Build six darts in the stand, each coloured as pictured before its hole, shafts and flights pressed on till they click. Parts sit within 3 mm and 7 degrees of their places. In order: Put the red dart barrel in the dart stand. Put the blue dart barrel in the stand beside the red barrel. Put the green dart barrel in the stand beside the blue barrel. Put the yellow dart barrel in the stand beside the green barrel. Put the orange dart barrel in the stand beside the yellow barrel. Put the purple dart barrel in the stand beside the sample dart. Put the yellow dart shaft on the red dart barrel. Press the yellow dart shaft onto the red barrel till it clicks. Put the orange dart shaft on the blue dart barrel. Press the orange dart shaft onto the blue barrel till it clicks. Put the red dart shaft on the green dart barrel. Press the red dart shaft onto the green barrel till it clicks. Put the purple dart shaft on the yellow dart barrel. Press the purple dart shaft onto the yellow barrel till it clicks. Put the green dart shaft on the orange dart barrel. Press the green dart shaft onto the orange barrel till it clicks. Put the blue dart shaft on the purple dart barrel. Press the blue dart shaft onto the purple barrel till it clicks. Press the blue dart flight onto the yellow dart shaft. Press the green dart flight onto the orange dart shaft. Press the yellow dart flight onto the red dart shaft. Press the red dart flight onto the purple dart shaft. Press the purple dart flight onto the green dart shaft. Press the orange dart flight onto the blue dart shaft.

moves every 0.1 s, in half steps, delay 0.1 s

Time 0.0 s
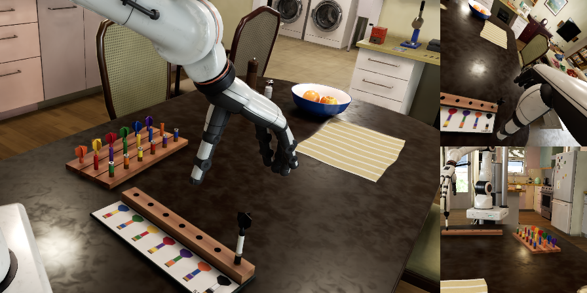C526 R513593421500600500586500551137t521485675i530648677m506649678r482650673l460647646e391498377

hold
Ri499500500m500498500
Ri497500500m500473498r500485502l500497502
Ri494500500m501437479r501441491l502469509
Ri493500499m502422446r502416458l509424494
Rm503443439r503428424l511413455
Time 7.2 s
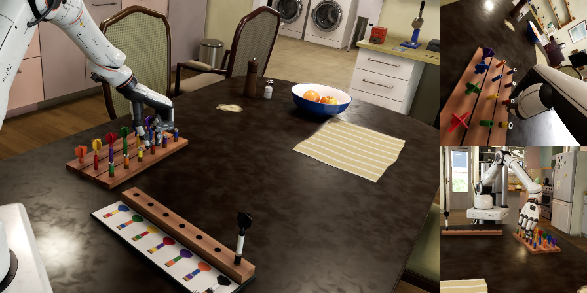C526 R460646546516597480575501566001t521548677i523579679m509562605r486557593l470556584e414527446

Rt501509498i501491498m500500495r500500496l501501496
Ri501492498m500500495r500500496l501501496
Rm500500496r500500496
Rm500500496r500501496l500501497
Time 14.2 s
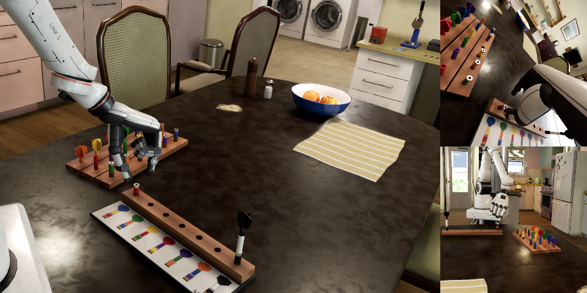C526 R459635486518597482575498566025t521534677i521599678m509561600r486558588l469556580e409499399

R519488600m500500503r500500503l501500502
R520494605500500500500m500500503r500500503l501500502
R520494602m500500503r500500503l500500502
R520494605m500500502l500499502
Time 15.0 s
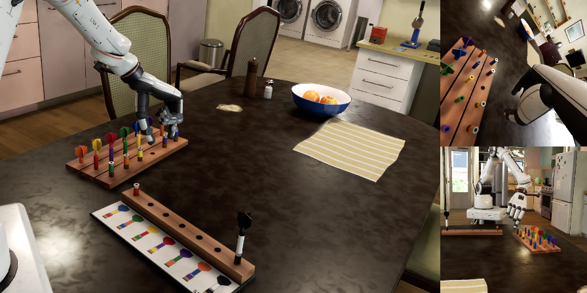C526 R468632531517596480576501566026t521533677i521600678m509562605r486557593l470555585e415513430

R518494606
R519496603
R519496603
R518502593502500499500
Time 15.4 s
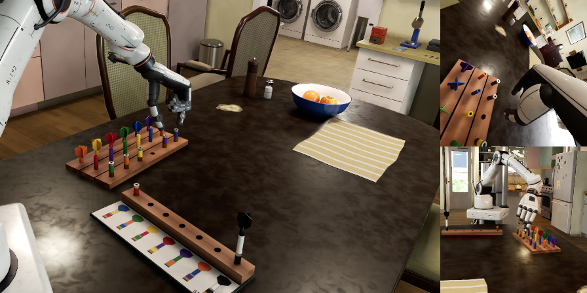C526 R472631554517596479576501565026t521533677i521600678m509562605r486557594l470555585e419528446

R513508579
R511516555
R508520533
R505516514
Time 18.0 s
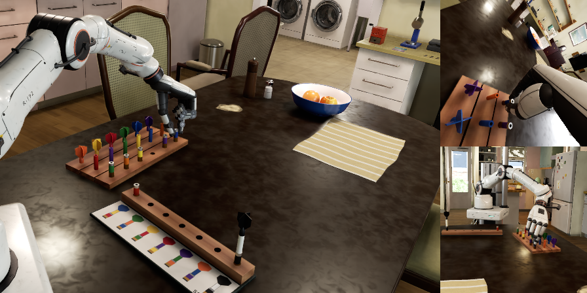C526 R476646572517597481575500566001t521548677i523579679m509562605r486557593l470556584e422553461

Rt501510498m500500495r500500496l501501496
Rt501509498m500500495r500500496
R500492497r500500496l500501497
R500484497m500500496r499501496l500501497
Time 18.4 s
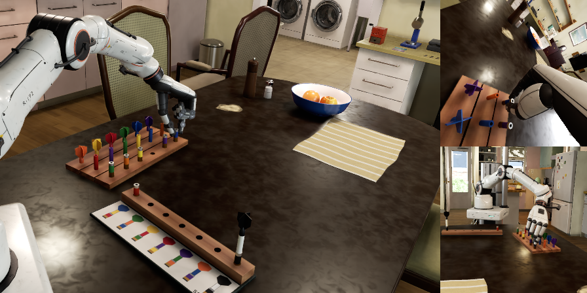C526 R476646572517597481575500566000t521550677i523579679m509561598r486557587l470557579e422553461

R499466496i501491497m500500496r499501496l500501497
R498450489
R497440466500502500500m500501496r500501496l500501497
R496440437500504500500
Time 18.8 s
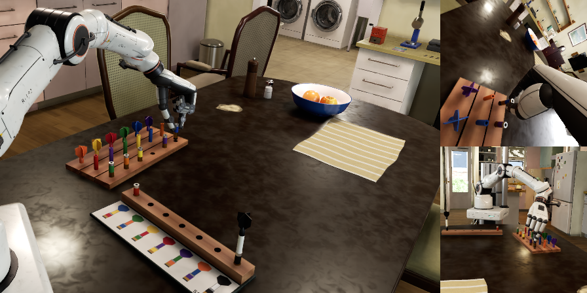C526 R476640571517597481575500566000t521550677i523579679m509561593r486558583l469558575e422549459

R496448416500504500500
R494462402498506501500m500502498r500502499l500501499
R494478396498506501500
R496486395497506500500
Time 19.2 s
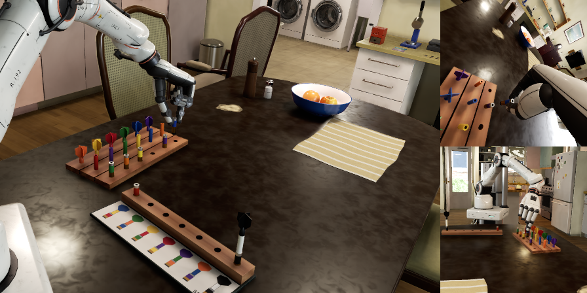C526 R474629554516597481577500564000t521550677i523579679m509563590r486559580l469559573e420529447

R496492392497506500500r499502499
R494496393498506501500
R493498392498506501500
R493498392497506500500
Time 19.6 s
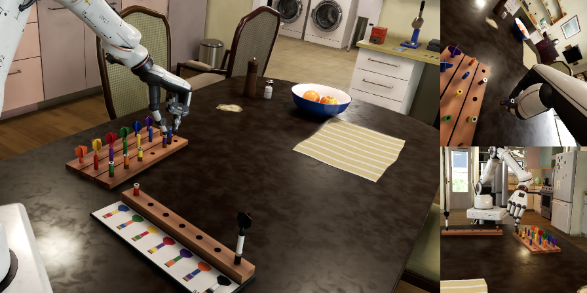C526 R473628531515597481579499561001t521550677i523579679m509564589r486561579l469560573e417514431

R494500393496506501500
R496500392496506501500
R496500392497506500500
R494500393497506500500
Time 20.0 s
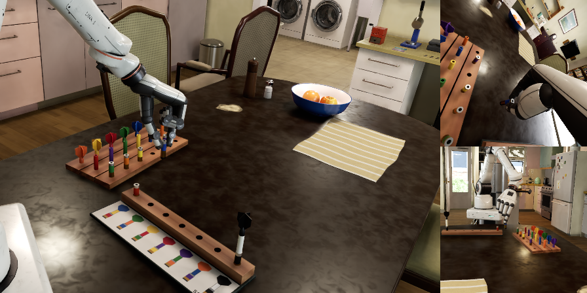C526 R471628508515597480582499558001t521550677i523579679m509564589r485561579l469560572e414505415

R496502392497506500500
R496502395497506500500
R495506406497506500500
R495512419497506500500
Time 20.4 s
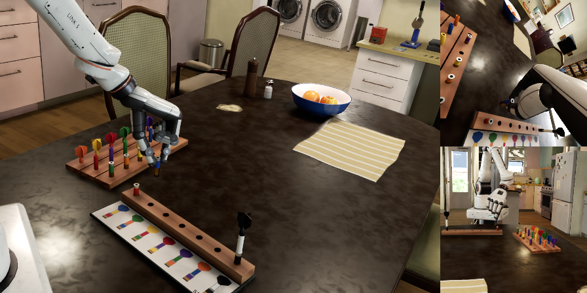C526 R470628485514597480584499554001t521550677i523579678m509564589r485561579l469560572e411500399

R498520443
R499524466
R501520483
R502514493498502501500
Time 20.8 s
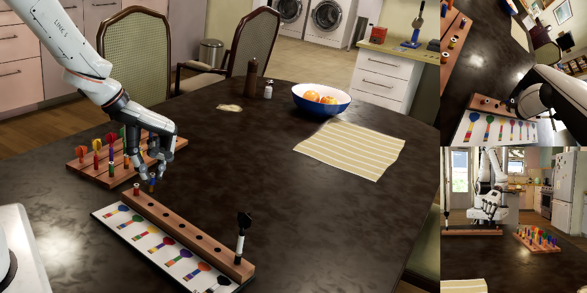C526 R469632472514597479585499552001t521550677i523579678m509564589r485561579l469560572e409498392

hold
hold
hold
hold
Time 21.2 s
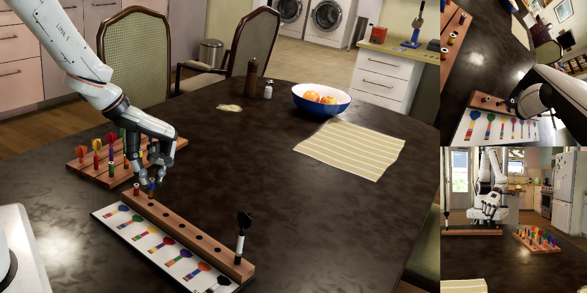C526 R469634471513597478586500551001t521550677i523579678m509564589r485561579l469560572e409498394

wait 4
R500500500
hold
hold
R500498497
hold
hold
hold
Rt502509498i501492498
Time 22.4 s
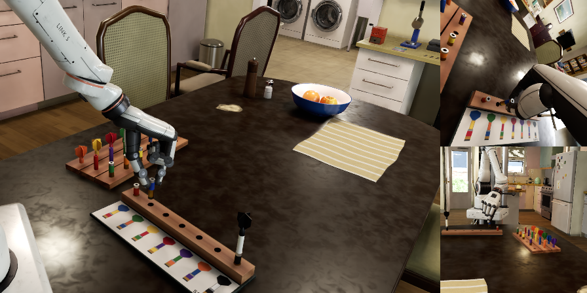C526 R469634471513597478586500551001t521550677i523579678m509564589r485561579l469560572e409499394

hold
hold
hold
hold
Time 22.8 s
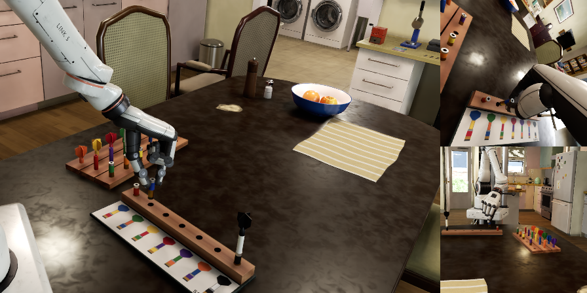C526 R469634471513597478586500551001t522550677i523580679m509564589r485561579l469560572e409499394

R500504497502498499500
R499508496503498495500
R498510494503498495500
R497510497503498495500
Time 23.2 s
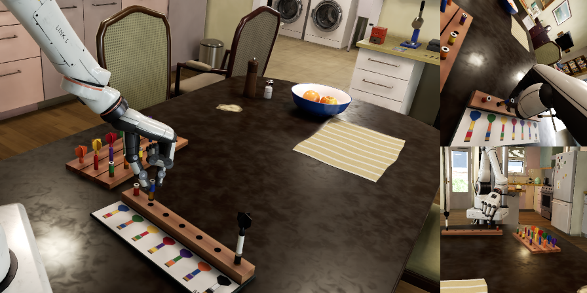C526 R469635471516597480585497552001t522550677i523580679m509564589r485561579l469560572e409499394

R499510498
R499510498
R500508497
R500508497
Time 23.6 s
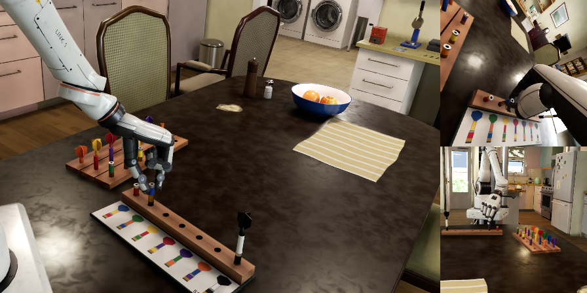C526 R469638471517597481585495553001t522550677i523580679m509564589r485561579l469560572e410499396

R502506496
R503506497
R502506499
R499508498
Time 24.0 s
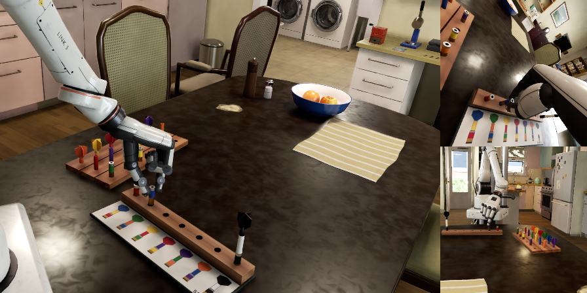C526 R469640471517597481585495553001t522550677i523580679m509564589r485561579l469560572e410499397

R499508498
R500508497
R502506499
R502506499
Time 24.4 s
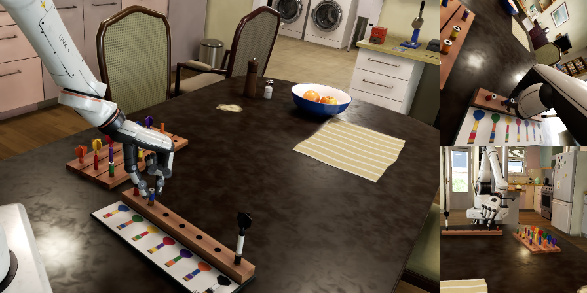C526 R469642471517597481585495553001t522550677i523580679m509564589r485561579l469560572e411500399

R500508500
R499508498
R499508498
R500508497
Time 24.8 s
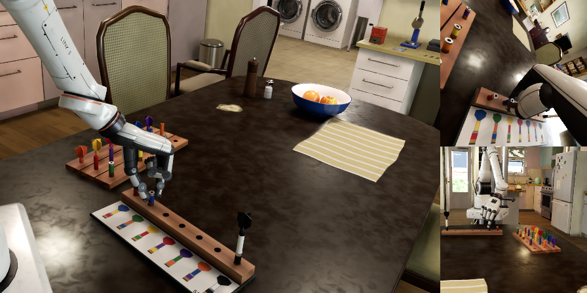C526 R469643471517597481585495553001t522550677i523579679m509564589r485561579l469560572e412500401

R500508497
R502506499
hold
R500498497
